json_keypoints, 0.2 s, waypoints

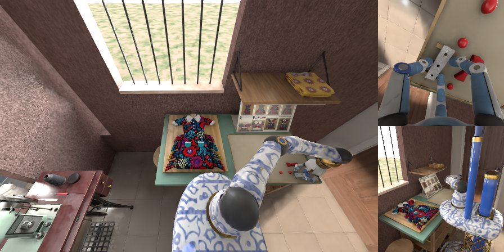R 276 -558 28, 0 0 -100, 100 -1 0, 38, tips 0 -27 147, 23 13 147, -24 14 146. Base. Head 0 52. Camera 15 151 830, 62 0 -78, 0 -100 0
{"arm": {"points": [275.5, -557.5, 147.7, 246.5, -557.7, 27.7, 304.8, -558.0, 27.8], "thumb": [0.0, -27.1, 146.7], "index": [23.5, 13.4, 146.7], "middle": [-23.5, 13.8, 146.5]}, "base": [0.0, 0.0, 0.000], "head": [0.002, 0.900]}

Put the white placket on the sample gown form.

{"arm": {"points": [275.5, -556.7, 144.4, 246.3, -557.9, 24.4, 305.1, -558.2, 24.5], "thumb": [0.0, -27.3, 146.7], "index": [24.1, 13.2, 146.6], "middle": [-23.8, 14.0, 146.6]}, "head": [0.003, 0.900]}
